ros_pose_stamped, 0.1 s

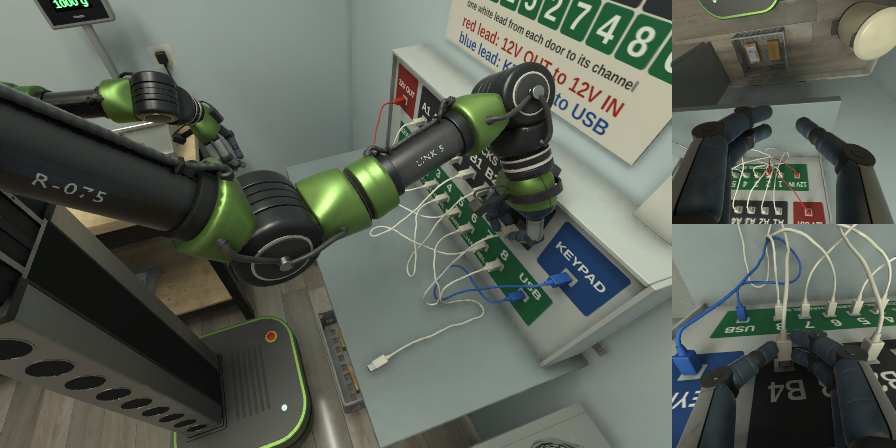R 688 -180 214, 21 7 -97, -6 100 6, 11, tips 0 -14 145, 12 15 146, -12 14 146. L 252 259 164, 37 -8 -93, 21 98 0, 24, tips 0 21 146, 12 -20 146, -12 -20 146. Base. Camera 319 -429 657, 16 63 -76, 95 -30 -5
right_pose: {position: {x: 0.6884, y: -0.1799, z: 0.2138}, orientation: {x: -0.028, y: 0.993, z: 0.033, w: 0.108}}
right_gripper: {position: 0.0110}
right_thumb: {thumb_x: 0.0000, thumb_y: -0.0139, thumb_z: 0.1449}
right_index: {index_x: 0.0115, index_y: 0.0146, index_z: 0.1463}
right_middle: {middle_x: -0.0115, middle_y: 0.0137, middle_z: 0.1464}
left_pose: {position: {x: 0.2522, y: 0.2595, z: 0.1645}, orientation: {x: 0.103, y: 0.976, z: -0.020, w: 0.190}}
left_gripper: {position: 0.0244}
left_thumb: {thumb_x: 0.0000, thumb_y: 0.0212, thumb_z: 0.1457}
left_index: {index_x: 0.0115, index_y: -0.0205, index_z: 0.1464}
left_middle: {middle_x: -0.0115, middle_y: -0.0201, middle_z: 0.1464}
base: {forward: 0.0000, left: 0.0000, turn_left: 0.000}

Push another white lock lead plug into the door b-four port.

right_pose: {position: {x: 0.6957, y: -0.1807, z: 0.2139}, orientation: {x: -0.028, y: 0.993, z: 0.033, w: 0.108}}
right_gripper: {position: 0.0000}
right_thumb: {thumb_x: 0.0000, thumb_y: -0.0038, thumb_z: 0.1408}
right_index: {index_x: 0.0115, index_y: 0.0053, index_z: 0.1430}
right_middle: {middle_x: -0.0115, middle_y: 0.0046, middle_z: 0.1432}
left_pose: {position: {x: 0.2526, y: 0.2595, z: 0.1644}, orientation: {x: 0.103, y: 0.976, z: -0.020, w: 0.189}}
left_gripper: {position: 0.0241}
left_index: {index_x: 0.0115, index_y: -0.0203, index_z: 0.1463}
left_middle: {middle_x: -0.0115, middle_y: -0.0200, middle_z: 0.1465}
base: {forward: 0.0000, left: 0.0001, turn_left: 0.000}
